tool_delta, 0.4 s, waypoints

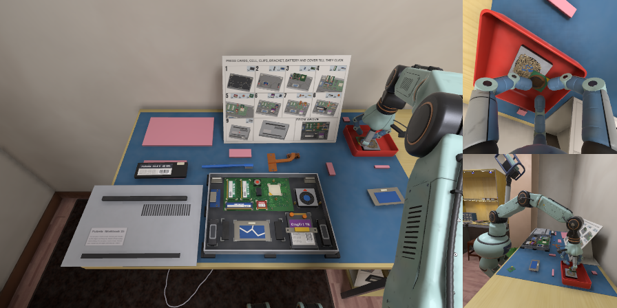R 481 613 551, 4 100 7, -100 3 1, 28, tips 0 -22 132, 19 11 132, -19 11 132. Base. Head 0 52. Camera 648, 0 79 62, 100 0 0

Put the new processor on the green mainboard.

R652473474499504527501t500499500i500500500m500500500 B500500500
